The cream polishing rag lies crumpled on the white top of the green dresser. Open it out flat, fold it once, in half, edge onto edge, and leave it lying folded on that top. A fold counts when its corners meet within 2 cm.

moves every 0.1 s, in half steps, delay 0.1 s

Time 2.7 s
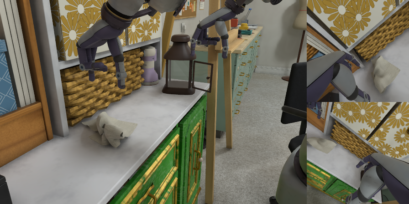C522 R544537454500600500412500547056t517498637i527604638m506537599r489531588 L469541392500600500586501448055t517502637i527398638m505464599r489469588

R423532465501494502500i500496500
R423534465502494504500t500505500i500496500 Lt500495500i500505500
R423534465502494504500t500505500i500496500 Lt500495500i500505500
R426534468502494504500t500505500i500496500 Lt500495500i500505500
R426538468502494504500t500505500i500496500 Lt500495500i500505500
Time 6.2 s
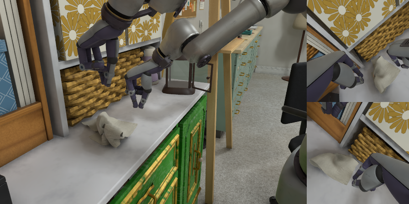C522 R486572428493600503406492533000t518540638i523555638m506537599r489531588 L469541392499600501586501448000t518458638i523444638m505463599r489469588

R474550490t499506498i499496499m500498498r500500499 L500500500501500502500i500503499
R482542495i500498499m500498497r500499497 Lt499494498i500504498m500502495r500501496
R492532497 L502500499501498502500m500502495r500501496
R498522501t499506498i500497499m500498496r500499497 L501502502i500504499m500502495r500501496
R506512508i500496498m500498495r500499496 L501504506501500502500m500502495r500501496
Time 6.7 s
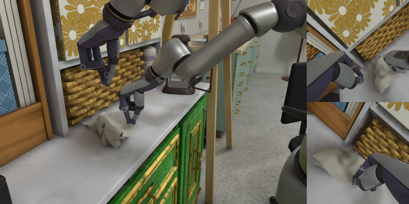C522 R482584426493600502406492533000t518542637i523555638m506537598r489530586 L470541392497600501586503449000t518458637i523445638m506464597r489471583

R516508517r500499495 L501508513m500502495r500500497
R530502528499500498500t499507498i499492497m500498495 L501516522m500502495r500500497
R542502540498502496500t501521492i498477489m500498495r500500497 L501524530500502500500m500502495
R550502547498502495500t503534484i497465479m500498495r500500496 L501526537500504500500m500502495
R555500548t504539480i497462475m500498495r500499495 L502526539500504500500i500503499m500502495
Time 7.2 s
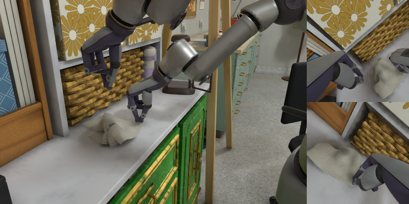C522 R489585433494600502406494534000t517543637i523553637m505536596r489529580 L470545398497600501585503448000t518457637i523446638m505465595r489471579

R555500549500500496500m500498495r500499495 L502528539m500502495
R556500551498502496500t506538480m500498495r500499495 L502528539500502500500t499495499m500502495
R554500550498502496500m500498495r500500495 L502528539t499495498
R554500552498502496500r500500496 L503526540501502502500
R553500548m500498495r500500497 L502526539t499495498i500502499
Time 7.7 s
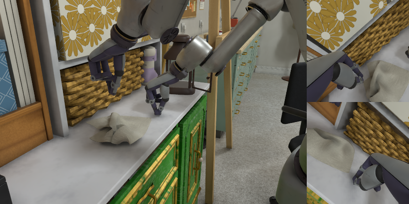C522 R504585447498600501407497536000t515544636i522551637m505537595r489528572 L470553409497600501584503446000t517458637i523446638m506466592r489471579

R552500547499502498500t502506498i500499499 L503526536501502502500
R543502537t501503499i500501500r500500501 L502522528502502504500i500502499
R530502528500500500500t502514494i499490495r500500501 L501514522t499496499i500502499
R515500513t500510496i499492496m500498495r500499498 L500508511501500502500
Rt499503499i500499500
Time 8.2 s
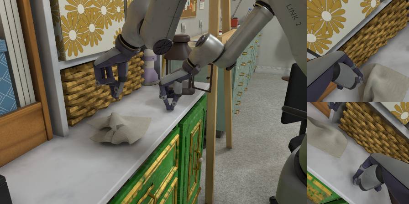C522 R515585457498600501407498536000t516544636i523554637m506536595r489528571 L471559417495600501584505445000t517457637i523445638m506466592r489471579

Rt499502499m500498495r500501500
Rt499502499i500499500r500501504
R500496500m500498495r500501506 L499500498502502499500
R500480500m500498495r500500506 L497506497502506499500
R496464495m500498495 L492512493502508499500
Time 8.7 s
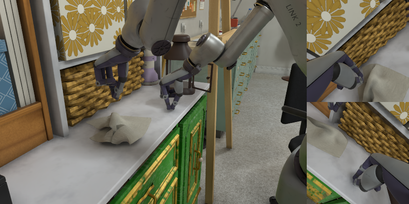C522 R516584457499600501407498536000t517543636i523555638m506535594r489528574 L471559416495600502583506444000t517457637i523445638m506466592r489471579

R484456485501500502500i500499499m500498495r500500503 L489520490500510500500
R470456472502498505500 L485526487497512499500
R451466454502496505500 L483532486495512498500
R436478441502494505500 L481534482495512498500
R432492437502492505500 L481536482494510501500
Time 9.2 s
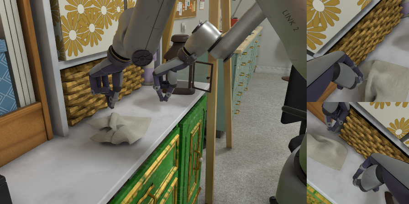C522 R507574449495600502406495534000t517544636i523556638m506535593r489528578 L467566413496600500577504436000t517457637i523445638m505466592r489471579

R436502441501494506500 L480540480494508501500
R445518451500496504500 L478546481493506499500
R457532463 L477550479493502499500
R472540477502498499500 L482548484495502498500
R483540488501500497500 L486542489497500497500
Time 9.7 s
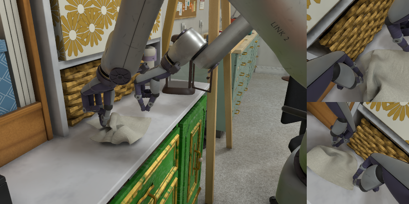C522 R492578436492600502405492530000t517544636i523556638m506535593r489528578 L461578407496600494573499432000t517457637i523445638m505466592r489471579

R491536495 L494536496497500497500
R497528499499500498500 L497528499
R503518503i500498499 L500518500499500498500
R507510506 L498510496t499494498i499506498
R516508517499500498500t500511496i499485494m500499496r500501501 L498510495t501480492i498521490
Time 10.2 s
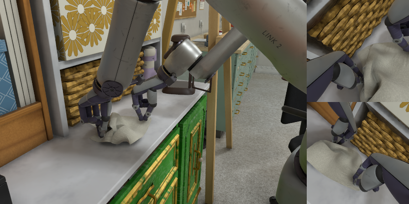C522 R491585435494600502405493530000t517544636i523556638m506535593r489528578 L460585406498600492573496432000t517458637i523446638m505466592r489471579

R528508529498500496500t502524490i498471485m500498495r500501500 L496510491497498499500t503466484i497533480m500501495r500500498
R538508540498500496500t504535482i497461475r500500497 L494508487t504462480i497537475r500501495
R545508546498500496500i497462475r500499495 L495508485498496501500
R549506544498498496500t505535482m500498495r500499495 L499508483498494501500t506462481m500501495r500500495
R546506538498498496500r500500495 L511506480500492500500t507463481r500500496
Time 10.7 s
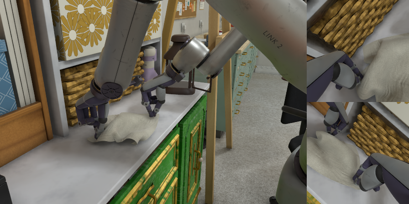C522 R500585444496600502405495530000t515547635i522552637m505535592r489528575 L458585404498600492575496434000t514455636i522450636m505466590r489472574

R539506528500496496500 L529506476499490498500
R535506519501494497500t507535482i497463475m500498495r500500498 L547506474499488498500m500501495
R533506514499494498500 L562506472499488498500
R530506508499494498500 L568506471498486496500
R528506505501492497500m500498495 L570506470498486496500
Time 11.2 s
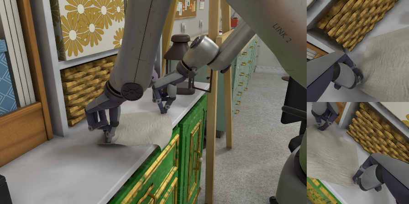C522 R509585449497600501403497526000t514547635i522552637m506536592r489528571 L469585397500600492581495442000t514455636i522450636m505465590r489472571

R526506504501494497500 L566506472499486498500
R522506501502496499500 L557506476501486502500
R517506499502496499500m500498495 L543506483499488503500
L524506489
R504506500
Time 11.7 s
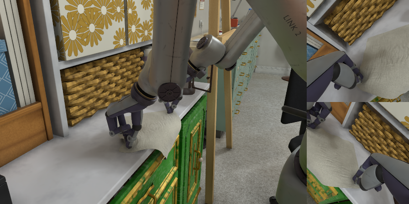C522 R515585450498600503402497521000t514547635i522552637m505536591r489528571 L483585392499600492588497452000t514455636i522450636m506465590r489472571

Rm500498495
hold
Lr500500499
L502506499500500500500
hold
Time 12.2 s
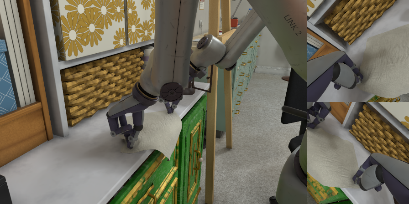C522 R515585450498600503402497521000t514547635i522552637m506536591r489528571 L483585391500600492588496452000t514455636i522450636m505465590r489472571

hold
hold
hold
hold
hold
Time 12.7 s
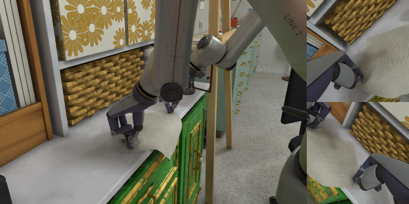C522 R515585450498600503402497521000t514547635i522552637m505536591r489528571 L483585391499600492588497452000t514455636i522450636m506465590r489472570

hold
hold
hold
hold
hold
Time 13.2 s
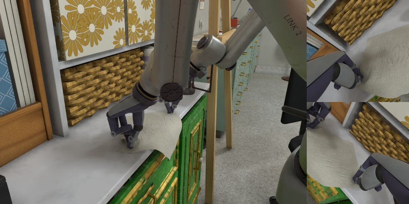C522 R515585450498600503402497521000t514547635i522552637m506536591r489528571 L483585391499600492588497452000t514455636i522450636m505465590r489472570

hold
hold
hold
hold
R503506501498502501500 L487506510
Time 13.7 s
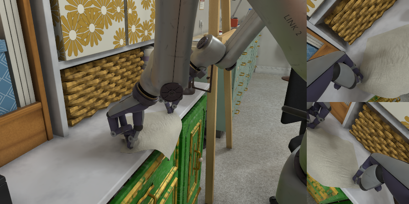C522 R515585450498600503402497521000t514547635i522552637m506536591r489528571 L483585391499600492588497452000t514455636i522450636m506465590r489472570

R504506500498506501500 L468506521502502499500
R504506500498508501500 L453506532503504503500
R504506498497510499500 L444506541505504506500i497534477m500501495
R504506498497512499500m500498495 L439506550503506507500
R504506498498510501500 L441506553504506509500
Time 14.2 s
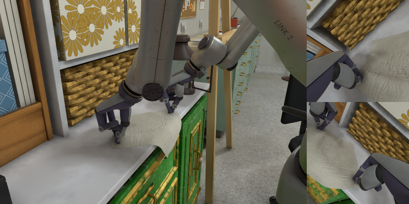C522 R515585450497600502404497528000t514548635i522552637m505536591r489528571 L472585399497600494586500449000t514455636i522450636m505465590r489472570

R504506498500510500500 L447506557504508509500t508463481i497534476
R504506498500512500500 L451508562504508509500
R504506498500512500500 L455508566505508511500
R504506498498510501500m500498495 L462508566507508510500
R505506498498508501500 L469508562506508508500m500501495
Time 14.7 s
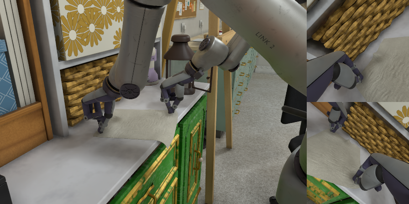C522 R516586450496600502407496538000t514548635i522552637m505537591r489528571 L458585415488599498582508443000t513455636i522451636m506464589r489472570

R504506498499508498500 L475508560503508507500
R504506498499508498500 L481510550503506507500
R504506498500506500500 L487510539504504505500
L495508522m500501495
L500506509i498530478
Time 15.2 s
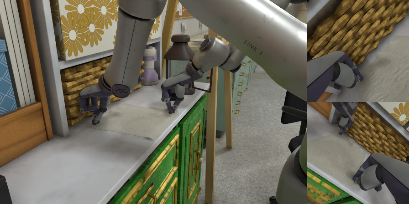C522 R516586450496600502410496544000t514548635i522552637m505537591r489528571 L452585428483599502578514440000t512451634i522454634m505463588r489472570

hold
L499506503
R501504497t507533483i497464476m500499496 L499504503t510469483i498529479m500501496
R501492497498500496500t506520491i498478487m500499498r500500504 L499492503t508481492i499516490m500502499r500500504
R500476500t503493500i500505498m500499501r500501510 L499476503498498501500t504508501i501488502m500501505r500499510
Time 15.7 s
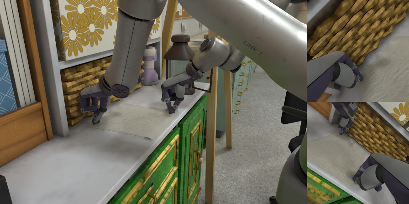C522 R516585449497600501410496544000t514548635i522552637m505537591r489528571 L452585428483599502578515440000t512450634i522454634m505463588r489472570

R495456502501500497500t502476501i502525502m500499507r500501510 L504456498498496501500t502526502i503468503m500500509r500499510
R490448507t502474502i503527501r500502510 L511446495499494498500t502527502i503467503m500500509r500498510
R478448510501500502500t500479502r500502509 L526448486502492495500t501523502r500498510
R464452517502500505500 L543452478503488492500t502510500m500499504
R452458520503500507500t500497500m500500501 L555456471503486488500t502503500
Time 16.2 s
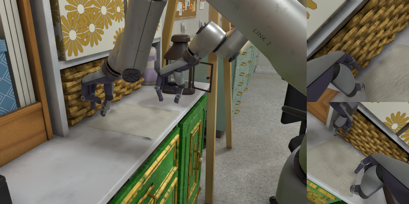C522 R513573451497600501410497544018t517523637i525579638m506536598r489530586 L457574426485599502582513444019t515477637i525420638m506464598r489470586

R447464524503500507500 L562464467502484486500m500500501
R451470522502500505500r500500501 L555472471501484488500
R462478517503500503500 L542478476500486491500
R480488509 L523488487500490496500
hold
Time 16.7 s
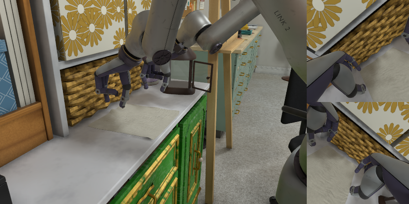C522 R501565457492600503410492543021t517521637i525581638m505536598r489531588 L471565419494600503590506456021t516479637i525419638m505464599r489470588

L501502502499500498500
L500502500
R499500503
hold
R500500500
